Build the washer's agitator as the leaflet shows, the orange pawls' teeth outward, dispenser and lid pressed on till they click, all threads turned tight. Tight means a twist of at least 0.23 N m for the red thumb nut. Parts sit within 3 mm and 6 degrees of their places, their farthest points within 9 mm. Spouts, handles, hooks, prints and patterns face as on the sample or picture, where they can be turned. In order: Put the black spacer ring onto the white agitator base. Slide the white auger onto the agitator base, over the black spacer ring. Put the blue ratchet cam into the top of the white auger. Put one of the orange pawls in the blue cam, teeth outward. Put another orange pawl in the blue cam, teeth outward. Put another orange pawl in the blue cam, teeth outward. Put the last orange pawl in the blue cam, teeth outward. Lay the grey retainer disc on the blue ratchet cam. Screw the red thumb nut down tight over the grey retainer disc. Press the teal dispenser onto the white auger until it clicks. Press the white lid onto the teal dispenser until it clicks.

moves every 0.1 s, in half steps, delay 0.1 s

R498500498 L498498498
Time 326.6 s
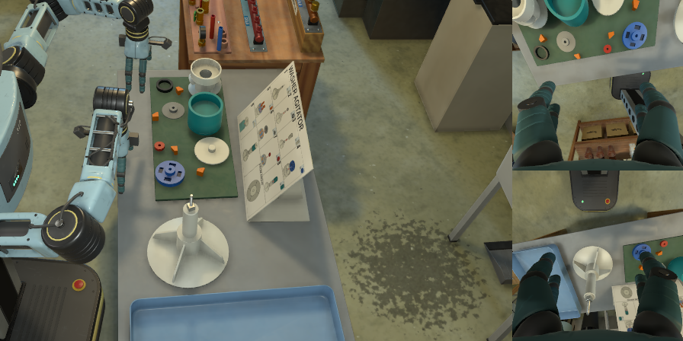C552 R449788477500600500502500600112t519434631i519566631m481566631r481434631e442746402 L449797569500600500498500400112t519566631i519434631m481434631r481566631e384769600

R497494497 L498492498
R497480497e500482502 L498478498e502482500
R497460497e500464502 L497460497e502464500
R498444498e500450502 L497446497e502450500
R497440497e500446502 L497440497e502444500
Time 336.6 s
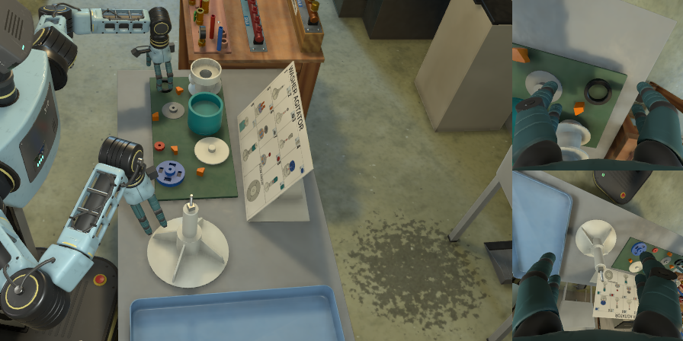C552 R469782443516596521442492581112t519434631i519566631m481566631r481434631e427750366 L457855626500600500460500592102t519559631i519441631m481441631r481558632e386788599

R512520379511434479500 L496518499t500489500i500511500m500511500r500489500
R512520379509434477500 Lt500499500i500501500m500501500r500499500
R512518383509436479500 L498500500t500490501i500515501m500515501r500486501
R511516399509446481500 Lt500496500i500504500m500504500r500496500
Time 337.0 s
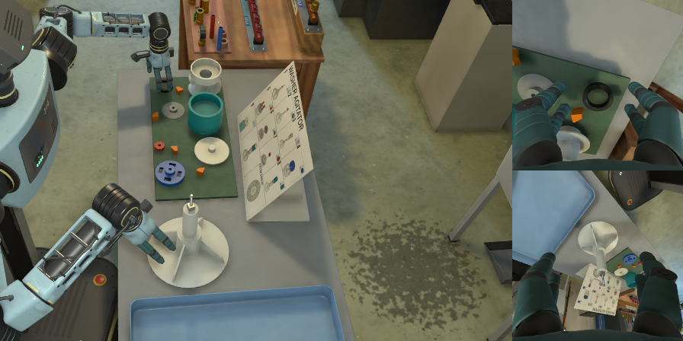C552 R471785424517593533416496554112t519434631i519566631m481566631r481434631e408756356 L456857626500600500460500592083t519550632i519450632m481450632r481549632e386788599

R509512420506458485500
R505508450503472490500 Lt500495499i500507499m500507499r500493499
Lt500483499i500526497m500526497r500474497
Lt500495500i500508500m500508500r500493500
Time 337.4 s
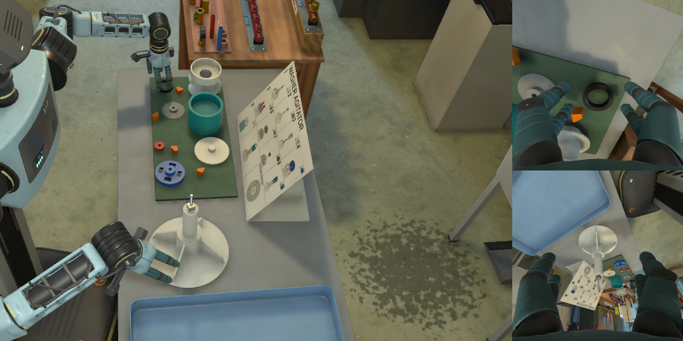C552 R472787414515591539407500537112t519434631i519566631m481566631r481434631e401757354 L456857626500600500460500592062t519540631i519462631m481462631r481537631e386788599

Lt500505500i500493500m500493500r500508500
hold
Lt500507500
hold
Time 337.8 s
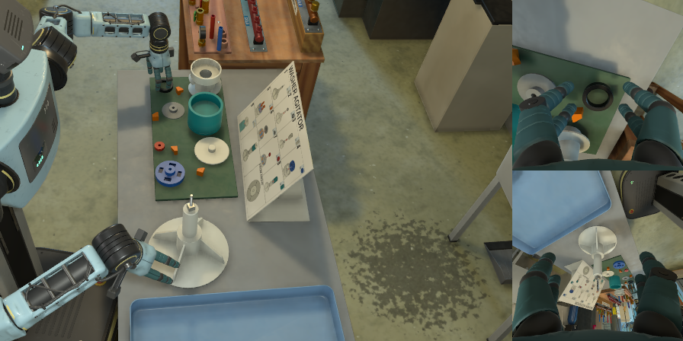C552 R472787414515591539407500536112t519434631i519566631m481566631r481434631e400757354 L456857626500600500460500592071t519544631i519457631m481457631r481543632e386788599

hold
R496498497 L500500500
hold
hold
hold
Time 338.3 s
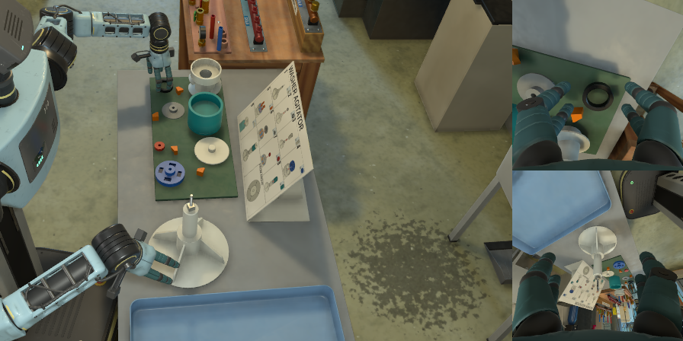C552 R472787413515591539407500536112t519434631i519566631m481566631r481434631e400757354 L457857626500600500460500592074t519545631i519455631m481455631r481545631e386788599

L498510500
L498520500
L498530500
L498532500
L498532500
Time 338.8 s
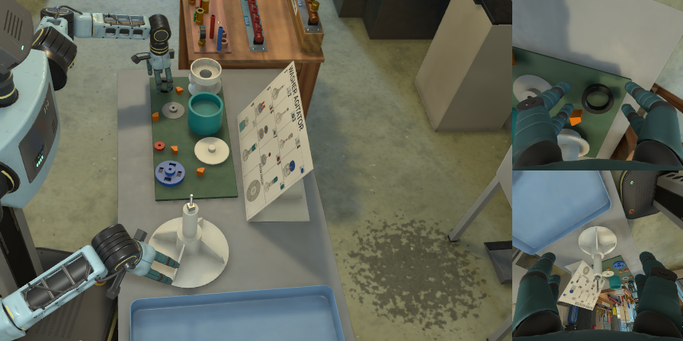C552 R472787413515591539407500536112t519434631i519566631m481566631r481434631e400757354 L457861626500600500460500592074t519545631i519455631m481455631r481545631e387789599

L498528500
L498518500
hold
hold
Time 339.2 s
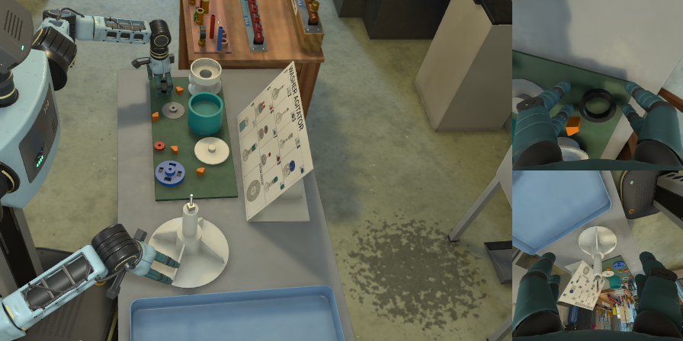C552 R472787413515591539407500536112t519434631i519566631m481566631r481434631e400757354 L457865626500600500460500592074t519545631i519455631m481455631r481545631e388790599

Lt500495500i500505500m500505500r500495500
Lt500489500i500511500m500511500r500489500
Lt500489500i500511500m500511500
Lt500494500i500506500m500506500r500494500
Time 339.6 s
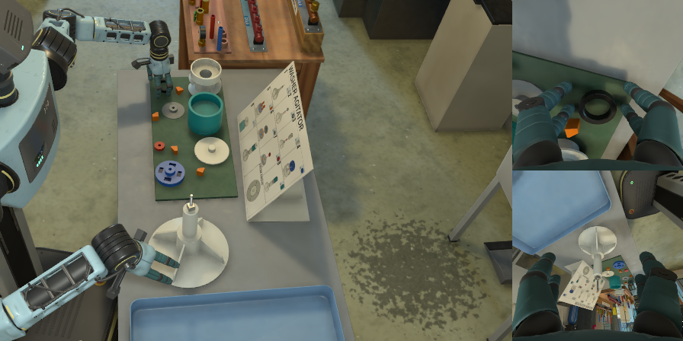C552 R472787413515591539407500536112t519434631i519566631m481566631r481434631e400757354 L456865626500600500460500592061t519538631i519461631m481461631r481539632e388790599

Lt500496499i500506499m500506499r500494499
Lt500495499i500508499m500509499r500491499
Li500508499
Lt500495500i500507499m500510499r500490499
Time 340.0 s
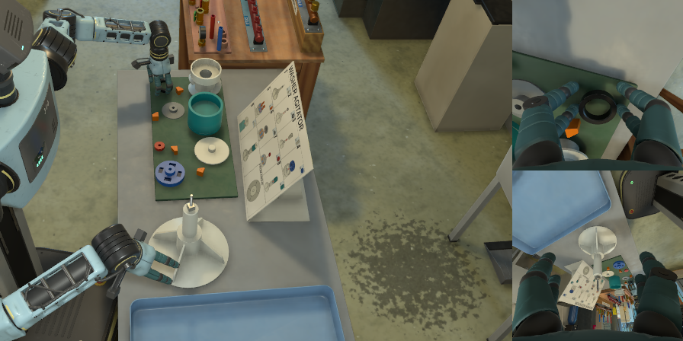C552 R472787413515591539407500536112t519434631i519566631m481566631r481434631e400757354 L456865626500600500460500592046t519531631i519469631m481465631r481535631e388790599

Lt500497500
Lt500502501i500497501m500503500r500496500
Lm500504500r500495500
Lm500505500
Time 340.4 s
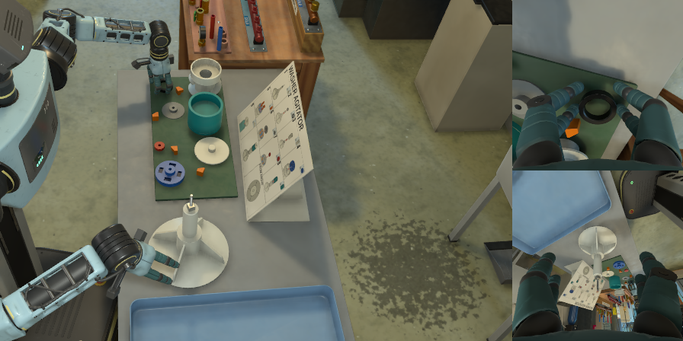C552 R472787413515591539407500536112t519434631i519566631m481566631r481434631e400757354 L456865626500600500460500592043t519530631i519471631m481465631r481535631e388790599

Lt500501500r500493499
Lm500507499r500493499
Li500499500r500492499
Lm500508499r500492499
Lm500509499r500491499e500520488
L500498498e499534478
L501488496m500510499r500490499e497532479
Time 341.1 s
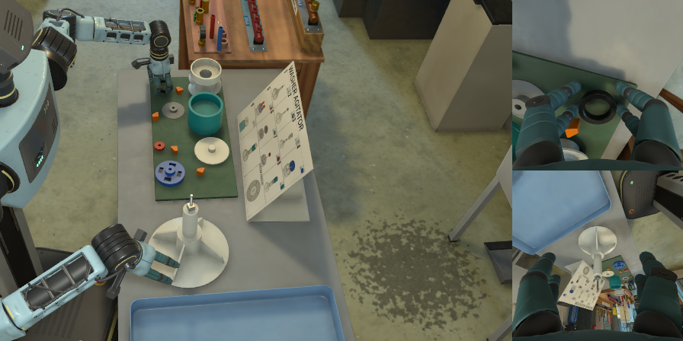C552 R472787413515591539407500536112t519434631i519566631m481566631r481434631e400757354 L456865626500600500460500592046t519531631i519469631m481465631r481534631e388792597

L501472494m500511499r500489499
L503446480
L506424458m500512498r500488498
L511412431m500513498
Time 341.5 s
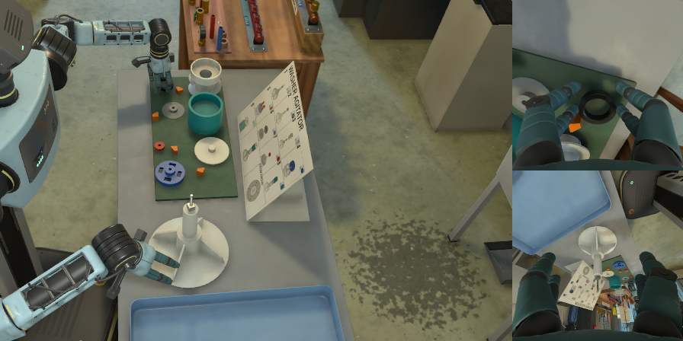C552 R472787413515591539407500536112t519434631i519566631m481566631r481434631e400757354 L457860625500600500460500592046t519531631i519469631m481466632r481534632e386794596

L516408407r500487498
L521412390500500500500m500514498r500486498
L524418380
R498500500 L525424374m500515497r500485497
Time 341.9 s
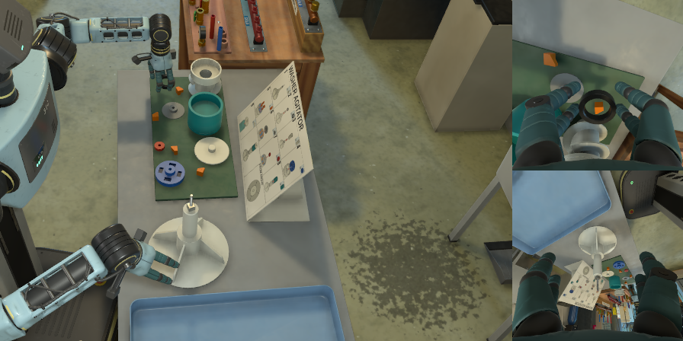C552 R472787413515591539407500536112t519434631i519566631m481566631r481434631e400757354 L460846610500600501460499592046t519531631i519469631m481466632r481534631e385793596

L525428372e527490512
L525430370m500516497r500484497e537470525
L524434368e551464529
L524436366m500517497r500483497e565472525
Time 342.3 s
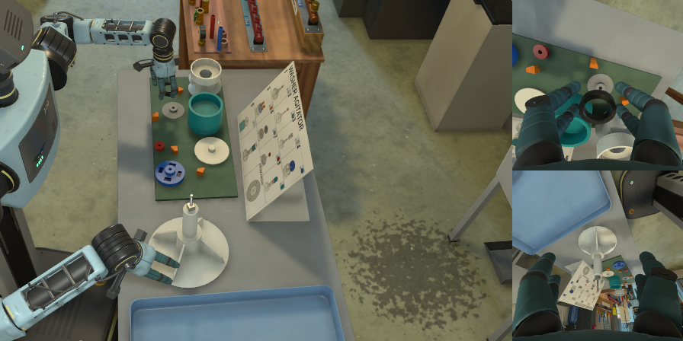C552 R472787413515591539407500536112t519434631i519566631m481566631r481434631e400757354 L464835590501600501460499592046t519531631i519469631m481466631r481534631e390790599

L526438366m500518496r500483496
L526438366r500482496
L526440366498502500500
L523444372m500519496r500481496e608420520
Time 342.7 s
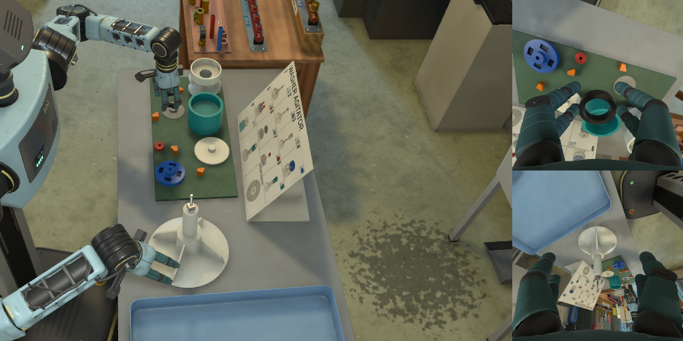C552 R472787413515591539407500536112t519434631i519566631m481566631r481434631e400757354 L469825569500600501460499592046t519531631i519469631m481466631r481534631e404783603

L519450386498500500500e605458498
L518454393m500520496r500480496e601516471
L521454388e611562440
L525450374m500521495r500479495e628564420
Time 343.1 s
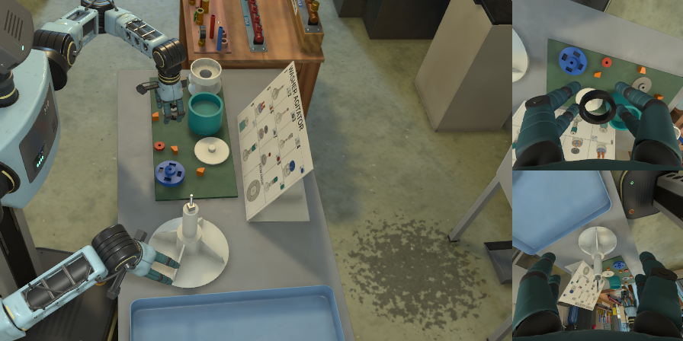C552 R472787413515591539407500536112t519434631i519566631m481566631r481434631e400757354 L472817550500600501460499592046t519531631i519469631m481466631r481534631e421782600

L528446365e636530415
L528446363m500522495r500478495e634490417
L526448362e626464416
L524450364e615454410
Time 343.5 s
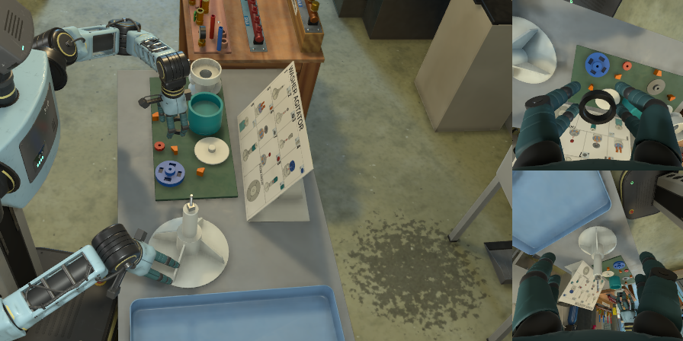C552 R472787413515591539407500536112t519434631i519566631m481566631r481434631e400757354 L477809529500600501460499592046t519531631i519469631m481466631r481534631e443784586

L524452364m500523495r500477495e604454403
L526454364498500498500m500524494r500477494e593454393
L526456362r500476494e579458387
L526458362e568454382
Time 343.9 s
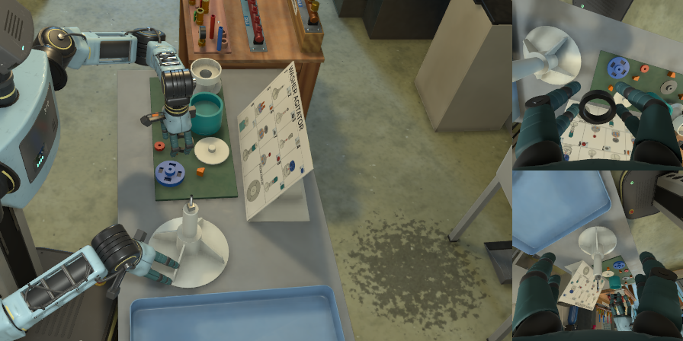C552 R472787413515591539407500536112t519434631i519566631m481566631r481434631e400757354 L482802507500600501460499592046t519531631i519469631m481466631r481534631e459777569

L527460360m500525494r500475494e558436385
L526464362e547418389
L526470364m500526493r500474493e534408398
L525480376e523408402
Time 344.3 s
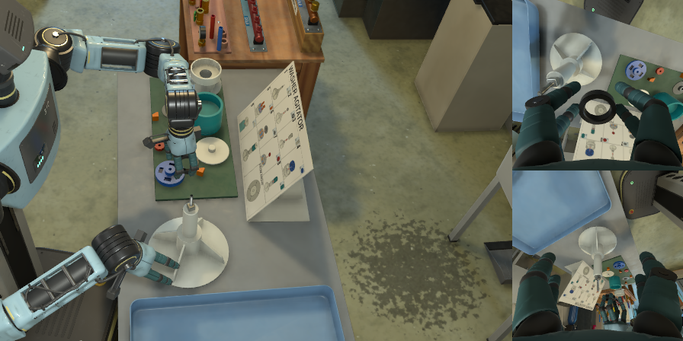C552 R472787413515591539407500536112t519434631i519566631m481566631r481434631e400757354 L486795484501600502460499592046t519531631i519469631m481466631r481534631e468765551

Re502498502 L519494400m500527493e511428421
L516504427r500473493e504460438
L509508459m500528492e501482464
Lr500472493
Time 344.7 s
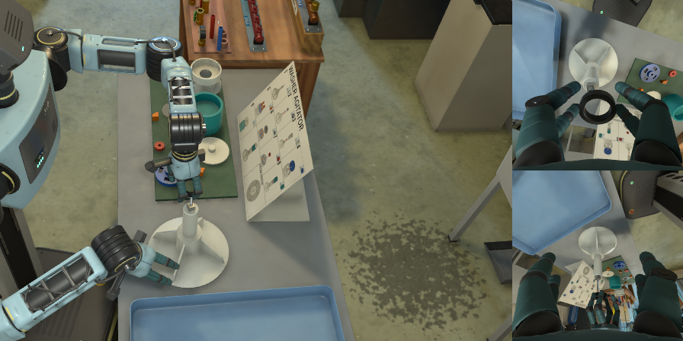C552 R472787413515591539407500536112t519434631i519566631m481566631r481434631e400756354 L489794468501600502460499592046t519531631i519469631m481466631r481534631e469756539

Lr500472492
Lm500529492r500471492
hold
hold
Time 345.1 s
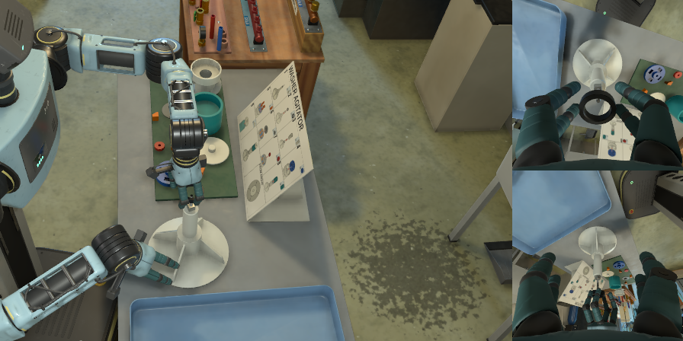C552 R472787413515591539407500536112t519434631i519566631m481566631r481434631e400756354 L490795467501600500460500592046t519531631i519469631m481467631r481534631e469756539

Lm500530491r500470492
Lr500470491
L497500506m500531491r500469491
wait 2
Lm500532490r500468490
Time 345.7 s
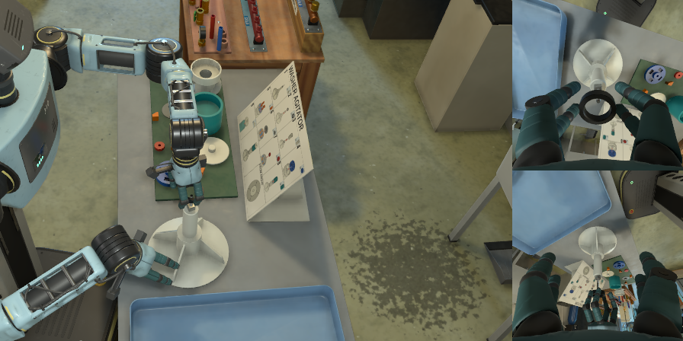C552 R472787413515591539407500536112t519434631i519566631m481566631r481434631e400756354 L490795467501600500460500592046t519531631i519469631m481467631r481533631e469756539

hold
Lm500533490r500467490
hold
L499510504
L499526504m500534489r500466489
L497550504
L497570504498500502500r500465489
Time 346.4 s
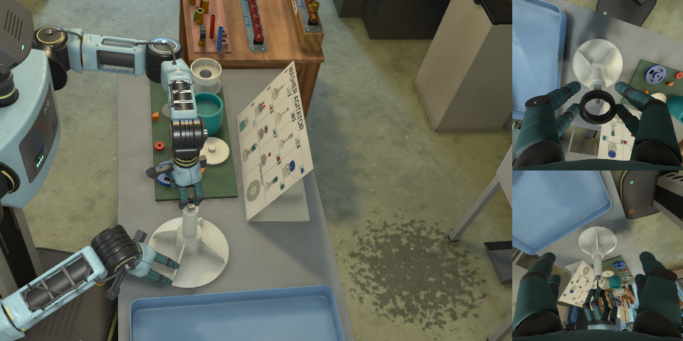C552 R472787413515591539407500536112t519434631i519566631m481566631r481434631e400756354 L490797467501600500460500592046t519531631i519469631m481467631r481533631e469758540

L497574504m500535489
L497568504m500535489
L498552502m500536488r500464488
L498538502
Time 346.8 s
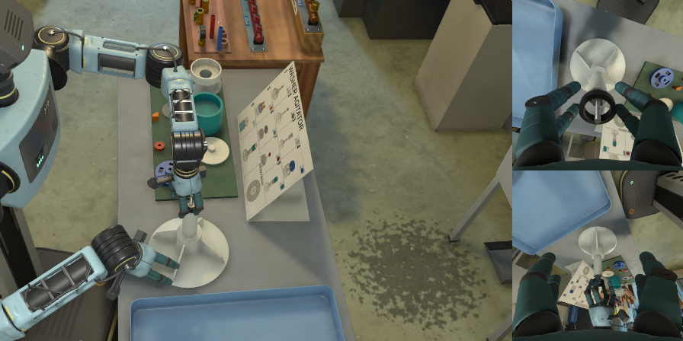C552 R472787413515591539407500536112t519434631i519566631m481566631r481434631e400756354 L490809467500600499460501592046t519531631i519469631m481467631r481533631e469763541

L498532502
L497532504r500463488
L496532503503500492500m500537487r500463487
L496528501507500479500
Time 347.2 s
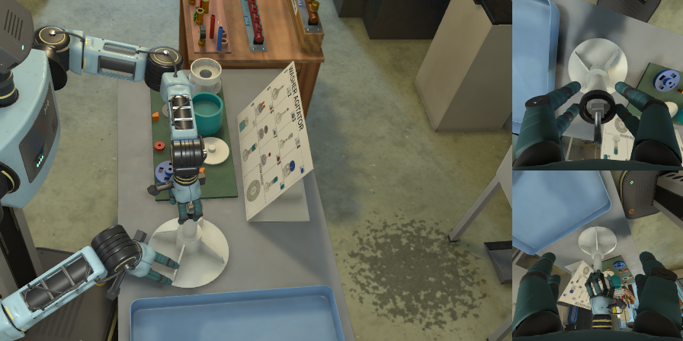C552 R472787413515591539407500536112t519434631i519566631m481566631r481434631e400756354 L490815467500600499460501592046t519531631i519469631m481467631r481533631e469766541

L494526501512498467500m500538487
L494526499518498458500r500462487e502484482
L494530499520500452500m500538486e502486470
L494538499523500449500m500539486r500462486
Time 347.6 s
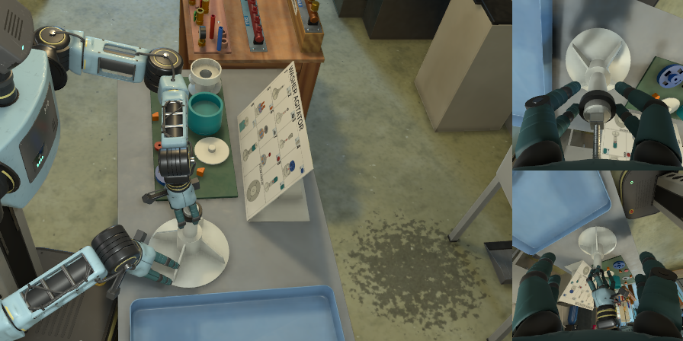C552 R472787413515591539407500536112t519434631i519566631m481566631r481434631e400756354 L490819467517598507460501591046t519531631i519469631m481467631r481533631e469765539

L494546501521500450500r500461486
L496554501521500450500
L496562501517500460500m500540485
L496570501512500471500r500460485
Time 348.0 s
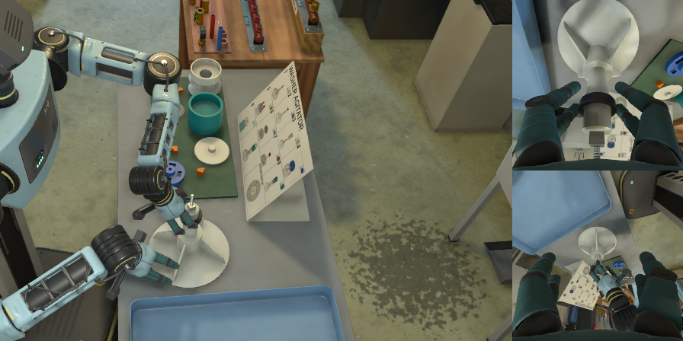C552 R472787413515591539407500536112t519434631i519566631m481566631r481434631e400756354 L490827467543588518460501592046t519531631i519469631m481467631r481533631e468766532

L498574502
L498572502
L498562502m500541485
L497550504r500459485
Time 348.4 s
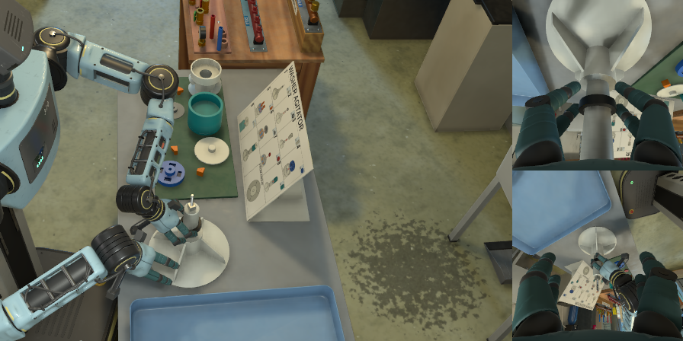C552 R472787413515591539407500536112t519434631i519566631m481566631r481434631e400756354 L490838467551583522460501592046t519531631i519469631m481467631r481533631e467772528

L497532504
L498518502
hold
hold
